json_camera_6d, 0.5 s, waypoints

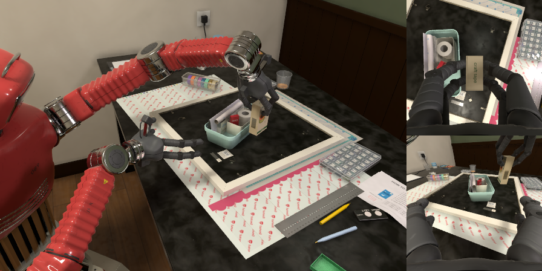R -79 1 928, 60 -24 76, 79 36 -50, 126, tips 19 -88 138, 18 88 138, -18 88 138, -18 -88 137. L 175 -92 985, 33 49 80, 74 39 -54, 24, tips 18 20 146, 18 -20 146, -18 -20 146, -18 20 146. Camera 662, 1 -82 -57
{"right": {"position": [-0.079, 0.001, 0.928], "rotation": [0.149, -0.903, -0.404, 0.788, 0.355, -0.503], "gripper": 0.126, "thumb": [0.019, -0.088, 0.138], "index": [0.018, 0.088, 0.138], "middle": [-0.018, 0.088, 0.138], "ring": [-0.018, -0.088, 0.137]}, "left": {"position": [0.175, -0.092, 0.985], "rotation": [0.582, -0.777, 0.237, 0.742, 0.390, -0.545], "gripper": 0.024, "thumb": [0.018, 0.020, 0.146], "index": [0.018, -0.020, 0.146], "middle": [-0.018, -0.020, 0.146], "ring": [-0.018, 0.020, 0.146]}}

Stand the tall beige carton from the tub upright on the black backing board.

{"right": {"position": [-0.079, 0.001, 0.928], "rotation": [0.148, -0.903, -0.404, 0.788, 0.354, -0.503], "gripper": 0.126, "thumb": [0.019, -0.088, 0.138], "index": [0.018, 0.088, 0.138], "middle": [-0.018, 0.088, 0.138], "ring": [-0.018, -0.088, 0.137]}, "left": {"position": [0.182, -0.035, 1.022], "rotation": [0.580, -0.780, 0.233, 0.740, 0.386, -0.551], "gripper": 0.010, "thumb": [0.018, 0.009, 0.143], "index": [0.018, -0.005, 0.140], "middle": [-0.018, -0.003, 0.140], "ring": [-0.018, 0.005, 0.141]}}
